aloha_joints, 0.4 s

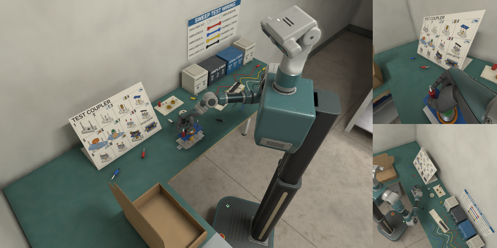R joints -8 40 -14 113 56 -41 31, 445 -115 101, 0 67 -74, 100 0 0, 15, tips 15 25 124, 15 68 125, 7 43 70, -10 40 62, -21 39 57. Torso joints 806. Base. Camera 167 746 1113, 20 -66 -72, -96 -29 0
[-0.132, 0.692, -0.247, 1.970, 0.976, -0.723, 0.536, 0.16, 0.015, 0.025, 0.124, 0.015, 0.068, 0.125, 0.007, 0.043, 0.070, -0.010, 0.040, 0.062, -0.021, 0.039, 0.057, 0.806, 0.000, 0.000, 0.000]

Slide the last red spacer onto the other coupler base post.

[-0.136, 0.705, -0.240, 1.970, 0.994, -0.719, 0.529, 0.17, 0.015, 0.024, 0.124, 0.015, 0.070, 0.125, 0.006, 0.043, 0.074, -0.010, 0.041, 0.066, -0.021, 0.039, 0.059, 0.806, 0.000, 0.000, 0.000]
